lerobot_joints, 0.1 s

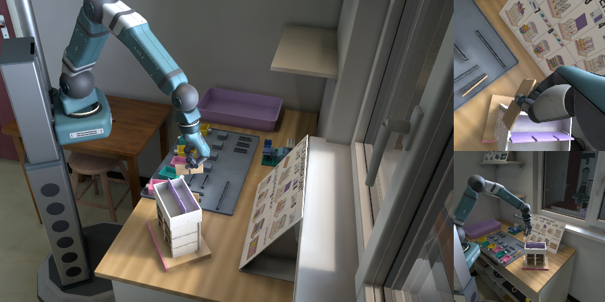R joints 56 26 103 41 -29, 326 -406 235, -46 16 -88, 76 -44 -48, 0, tips 35 56 117, 21 52 123, 6 40 64. Torso joints 656. Base. Camera 49 -1319 948, 34 75 -56, 92 -38 5
{"j1.pos": 56.4, "j2.pos": 26.3, "j3.pos": 102.9, "j4.pos": 41.1, "j5.pos": -29.0, "grip.pos": 0, "thumb_x.pos": 34.6, "thumb_y.pos": 55.5, "thumb_z.pos": 116.6, "index_x.pos": 20.7, "index_y.pos": 51.9, "index_z.pos": 122.9, "middle_x.pos": 5.6, "middle_y.pos": 40.2, "middle_z.pos": 64.2, "t1.pos": 656.1, "forward.pos": 0.0, "left.pos": 0.0, "turn_left.pos": 0.0}

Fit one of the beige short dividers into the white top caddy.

{"j1.pos": 58.9, "j2.pos": 26.2, "j3.pos": 99.2, "j4.pos": 44.1, "j5.pos": -35.1, "grip.pos": 0, "thumb_x.pos": 21.0, "thumb_y.pos": 65.3, "thumb_z.pos": 111.9, "index_x.pos": 21.2, "index_y.pos": 49.0, "index_z.pos": 121.7, "middle_x.pos": 5.6, "middle_y.pos": 40.2, "middle_z.pos": 64.1, "t1.pos": 656.0, "forward.pos": -0.1, "left.pos": 0.0, "turn_left.pos": 0.0}
